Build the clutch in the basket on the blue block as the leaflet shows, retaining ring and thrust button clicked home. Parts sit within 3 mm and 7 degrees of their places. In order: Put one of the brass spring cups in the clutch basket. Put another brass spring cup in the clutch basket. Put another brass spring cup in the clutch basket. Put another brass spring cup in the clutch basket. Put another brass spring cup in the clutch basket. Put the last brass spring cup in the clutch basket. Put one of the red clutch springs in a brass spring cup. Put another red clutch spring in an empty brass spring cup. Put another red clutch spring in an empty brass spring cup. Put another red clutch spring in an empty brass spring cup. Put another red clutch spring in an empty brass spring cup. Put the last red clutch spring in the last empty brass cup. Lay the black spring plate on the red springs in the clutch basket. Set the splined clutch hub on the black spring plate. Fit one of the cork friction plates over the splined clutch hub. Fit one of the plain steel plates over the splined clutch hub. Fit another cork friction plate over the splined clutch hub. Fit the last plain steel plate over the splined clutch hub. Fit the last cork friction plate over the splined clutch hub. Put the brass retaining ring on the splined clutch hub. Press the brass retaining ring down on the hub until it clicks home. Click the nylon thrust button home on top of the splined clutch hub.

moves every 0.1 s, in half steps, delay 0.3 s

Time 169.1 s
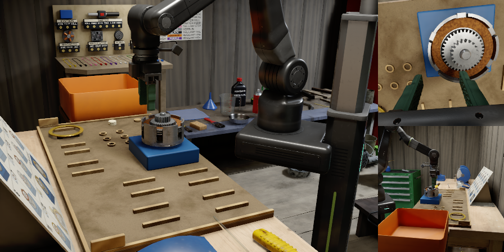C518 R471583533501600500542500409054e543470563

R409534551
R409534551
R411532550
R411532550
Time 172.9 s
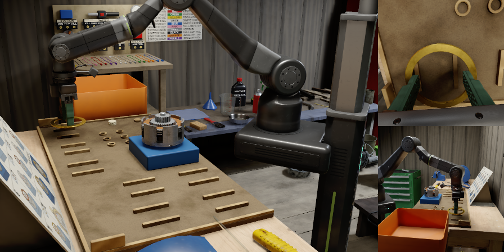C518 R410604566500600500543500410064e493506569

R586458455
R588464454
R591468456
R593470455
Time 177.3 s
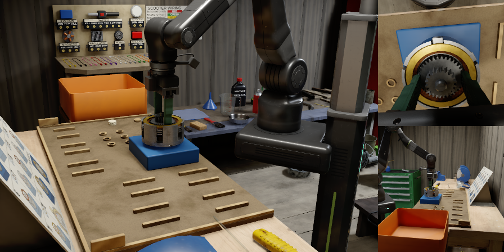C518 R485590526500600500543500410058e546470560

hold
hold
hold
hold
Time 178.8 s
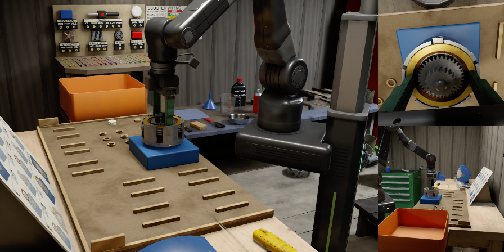C518 R485590526500600500543500410081e546470560

hold
R500500502
R500476502500500500460
R497450507500502500460
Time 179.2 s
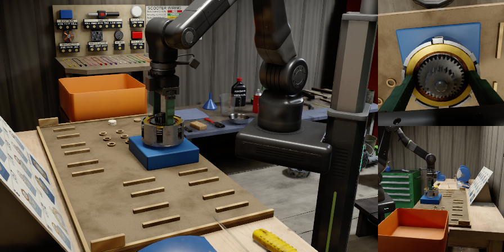C518 R485590526500600500543500410081e546470559

R493440516500502500460
R478462538500502500500
R462492560500502500479
R449518575500504500500
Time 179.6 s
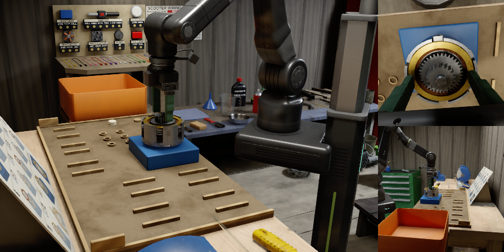C518 R485585526500600500542500409081e548469562

R445532584500506500500
R445540586
R445544586500504502500
R445546584500506502500
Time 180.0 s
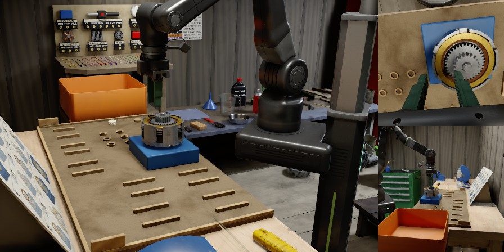C518 R477582537500600500540500409039e546468566

R445546584
R445546584500504502500
R445544584500504502500
R445542584502504500500
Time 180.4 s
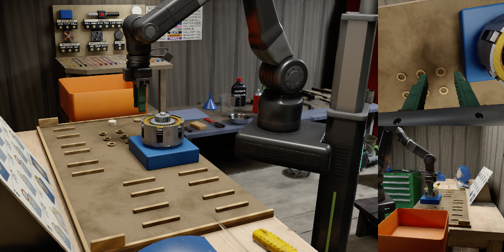C518 R465591555500600500537499407039e534472569

R445540584502506500500
R445536586500506502500
R447530585500504502500
R456518571
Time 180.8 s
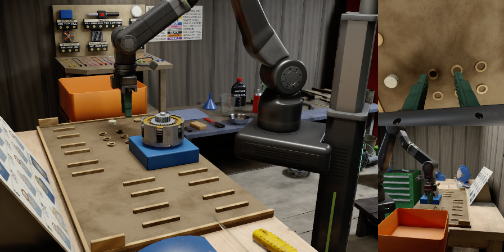C518 R452601573501600500534499406039e520479574

R466508550500502502500
R484500528
hold
hold
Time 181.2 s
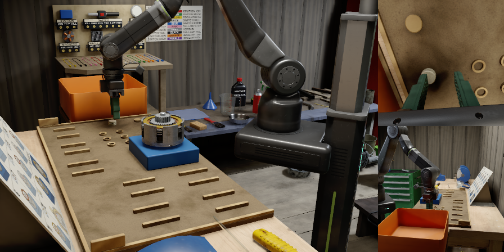C518 R441608590501600500531499405039e509487582

hold
R502500500
hold
hold
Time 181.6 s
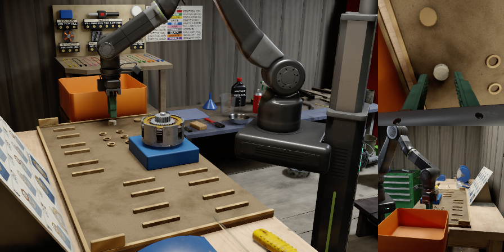C518 R438608594500600500531500405039e507488584

hold
hold
R502510500
R502522500
R500526502
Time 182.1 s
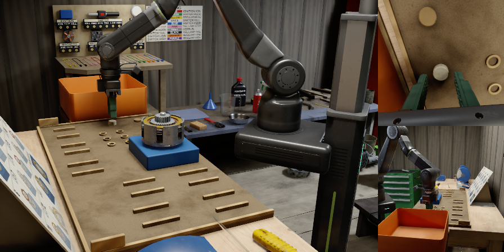C518 R438608594500600500531500405039e507488583

R502522502
R502518502
R502512500
hold
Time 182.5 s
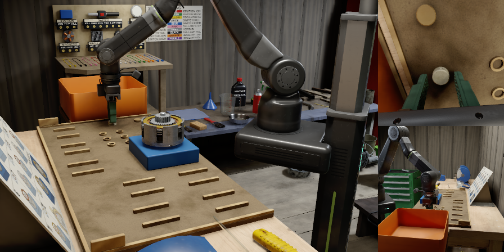C518 R438613594500600500531500405039e505490583

hold
R502498502500500500480
hold
R502500502
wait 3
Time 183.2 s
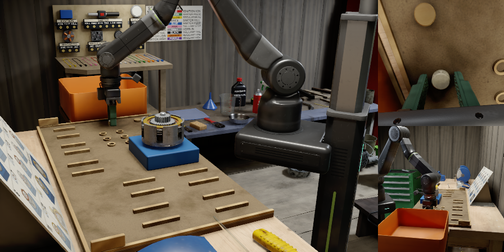C518 R438615594500600500531500405039e503491583

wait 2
R502498500500500500490
R502494500
R504476499
R507456496
R520440477
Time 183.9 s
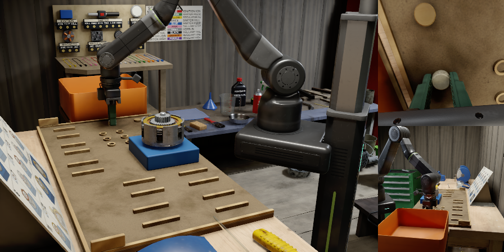C518 R438616594500600500531500405025e503491583

R533434456
R546436437
R555444424
R560452417
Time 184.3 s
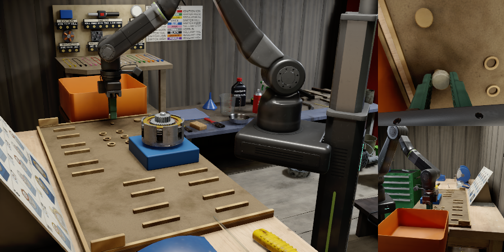C518 R440608592500600500530500405025e508487582

R561458415
R561462415
R563464415
R563466415
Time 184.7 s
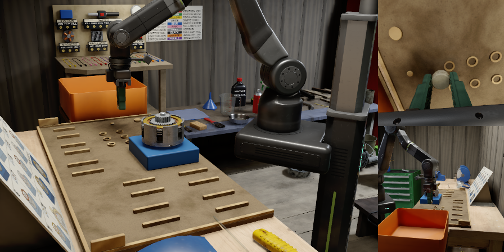C518 R450595576500600500531500405025e522478576

R563470413
R563472413
R562476411
R564480410
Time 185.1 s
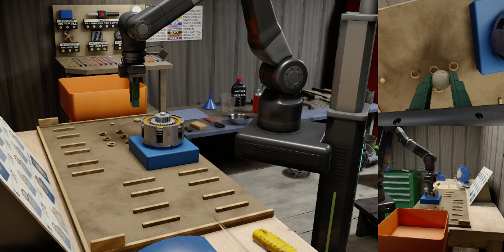C518 R463588557500600500530500405025e535472570

R561484415
R550488430
R538494449
R521498473
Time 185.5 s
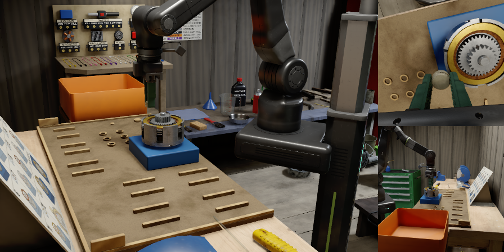C518 R477583538500600501531501405025e545469566

hold
hold
hold
hold
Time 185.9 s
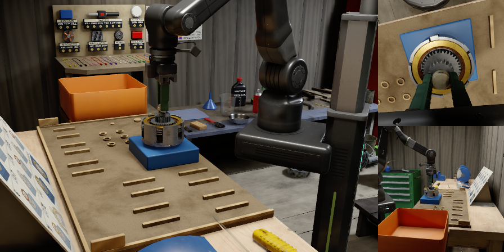C518 R485581526500600500531500405025e550468563

hold
R500498502
R499498504
hold
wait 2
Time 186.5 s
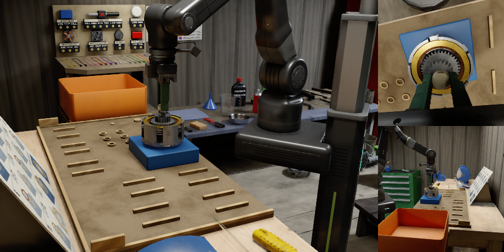C518 R485581526500600500531500405025e550468563

R502508502
R502518502
R500518500
R500514500
R500510502
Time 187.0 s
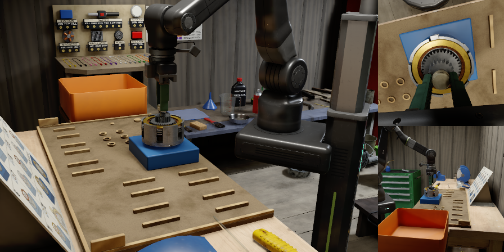C518 R485582526500600500531500405025e550468563

R500514502
R500510502
R500512502
hold
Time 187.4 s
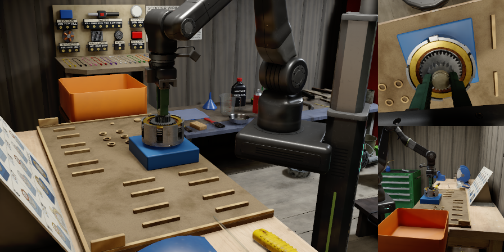C518 R485585526500600500531500405025e548469562

hold
R500504502
R500496502
R500494502
hold
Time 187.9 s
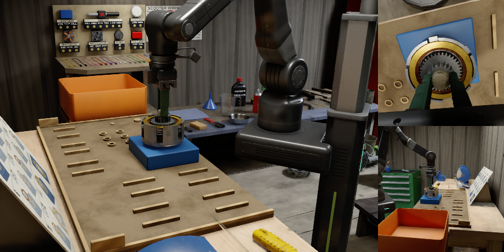C518 R485585526500600500530500405025e548469562

hold
R500492502500500500510
R500492502500500500507
hold
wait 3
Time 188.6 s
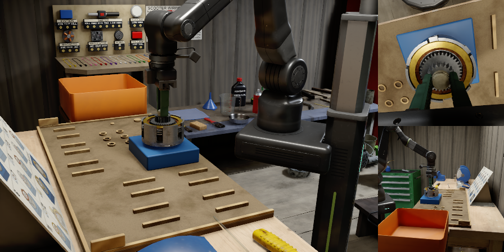C518 R485585526500600500530500405025e548469562

R502492502500500500537
R502474502
R500452502
R500430502
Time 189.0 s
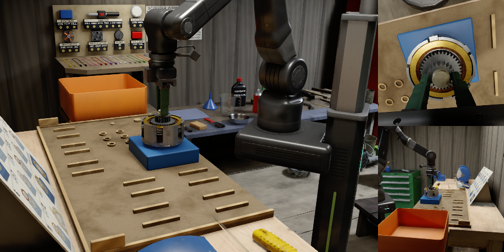C518 R485584526500600500530500405032e548469562

R500418502
R502414502
R502424502
R502442502
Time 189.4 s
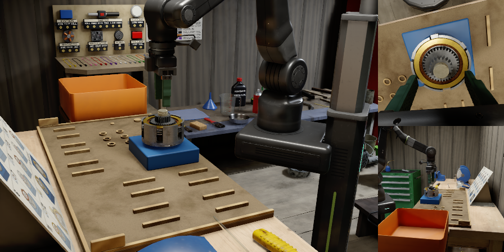C518 R485575526500600500530500405069e553466566

R500464502
hold
hold
hold
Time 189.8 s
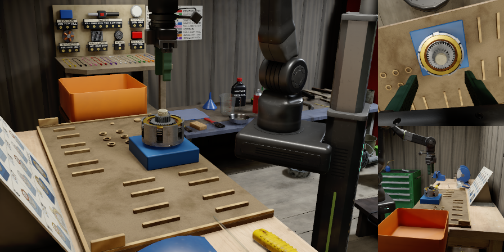C518 R485559526500600500530500405069e558464571

hold
hold
hold
hold
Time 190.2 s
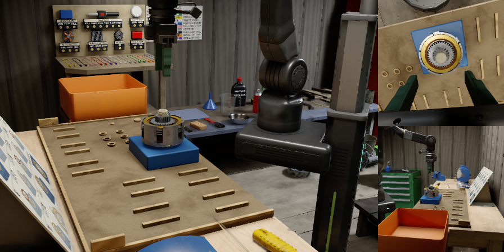C518 R485557526500600500530500405069e558464571

hold
hold
hold
hold
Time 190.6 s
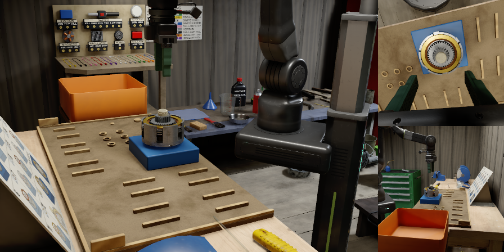C518 R485557526500600500530500405069e558464571

hold
hold
hold
hold
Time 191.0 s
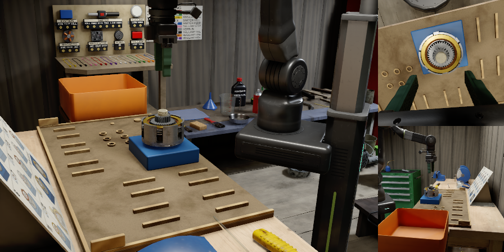C518 R485557526500600500530500405069e558464571

done
